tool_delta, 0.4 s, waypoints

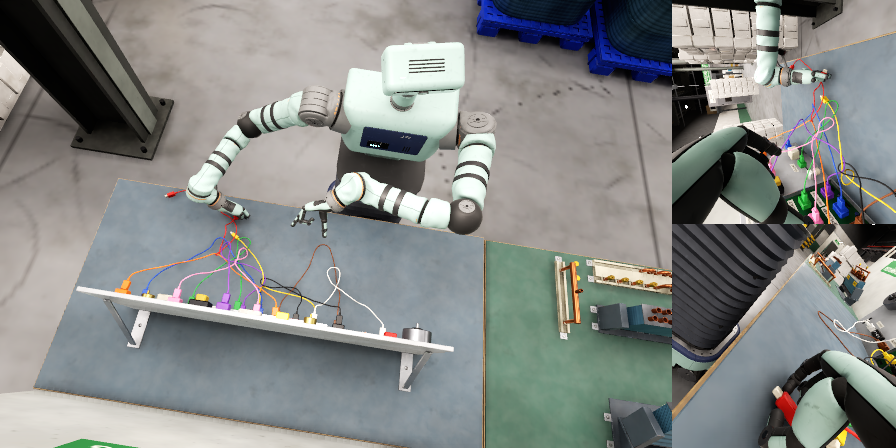R -281 1290 511, 0 100 0, 94 0 -35, 12, tips 15 23 89, 14 57 93, 6 37 53. L -18 1039 373, -23 71 -67, 95 0 -32, 60, tips 13 10 103, 13 -89 104, 5 -37 62. Base. Camera 1290, 6 93 35, 100 -6 0

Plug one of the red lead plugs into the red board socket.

R500500500500500500503t499498501i499503499m500500505 L500500500500500500501t500500501i500500500m500500500
